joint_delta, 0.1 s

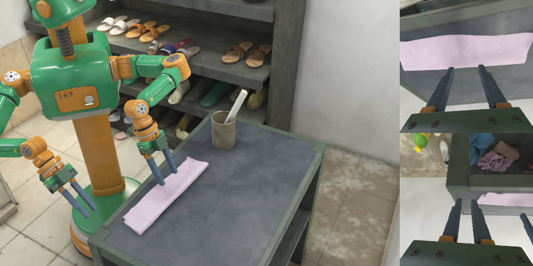R joints 66 30 -67 95 55 -57 23, 503 -1 57, 54 49 -68, -64 77 5, 18. L joints 111 46 -113 102 80 -82 97, 438 235 64, 30 25 -92, -65 76 -1, 50. Torso joints 547. Camera 1278 155 877, -77 17 -62, 25 97 -4

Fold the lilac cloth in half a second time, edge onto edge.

L451504484527450537540500
